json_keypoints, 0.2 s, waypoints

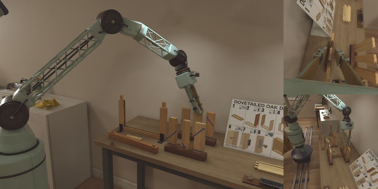R 777 -684 210, -1 -45 -89, -100 1 1, 36. Base. Camera -594 -1089 673, 83 49 -26, 51 -86 0
{"arm": {"points": [778.4, -629.8, 316.8, 805.4, -684.2, 209.5, 749.1, -683.5, 209.9]}, "base": [0.0, 0.0, 0.000]}

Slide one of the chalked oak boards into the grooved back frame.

{"arm": {"points": [777.1, -629.8, 299.2, 805.1, -683.9, 192.1, 748.7, -683.9, 192.2]}, "base": [0.0, 0.3, 0.000]}
